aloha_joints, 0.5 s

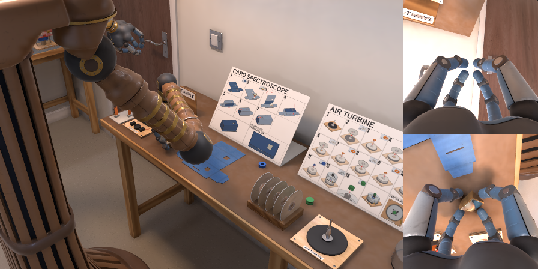R joints 28 38 -88 102 38 -100 -51, 524 40 18, 0 0 -100, -49 87 0, 54, tips 0 -37 179, 36 0 178, 0 37 178, -37 0 178. L joints 86 76 -97 137 36 -74 27, 636 409 319, 69 11 -72, -67 49 -56, 22, tips 0 21 179, 20 0 178, 0 -20 178, -21 0 178. Torso joints 453. Base. Camera -346 -1121 978, 57 62 -54, 74 -68 -1
[1.510, 1.318, -1.698, 2.391, 0.631, -1.288, 0.472, 0.11, 0.000, 0.021, 0.179, 0.020, 0.000, 0.178, 0.000, -0.020, 0.178, -0.021, 0.000, 0.178, 0.489, 0.661, -1.540, 1.778, 0.670, -1.750, -0.895, 0.28, 0.000, -0.037, 0.179, 0.036, 0.000, 0.178, 0.000, 0.037, 0.178, -0.037, 0.000, 0.178, 0.453, 0.000, 0.000, 0.000]

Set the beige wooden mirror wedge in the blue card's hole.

[1.512, 1.320, -1.696, 2.395, 0.633, -1.289, 0.472, 0.11, 0.000, 0.021, 0.179, 0.021, 0.000, 0.179, 0.000, -0.021, 0.179, -0.021, 0.000, 0.179, 0.492, 0.659, -1.541, 1.785, 0.671, -1.754, -0.892, 0.15, 0.000, -0.023, 0.176, 0.021, 0.000, 0.176, 0.000, 0.021, 0.176, -0.021, 0.000, 0.176, 0.453, 0.000, 0.000, 0.000]
